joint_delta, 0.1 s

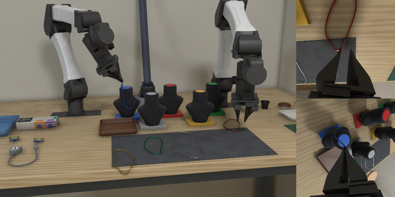R joints 33 -26 124 67 64 44, 157 -116 155, -3 50 -87, 13 86 49, 3. L joints 7 13 108 58 90 -9, 344 273 41, 2 -1 -100, 28 96 0, 20. Camera 1274 -144 389, -96 11 -27, 12 99 -2

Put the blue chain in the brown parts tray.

R508502495500502510499
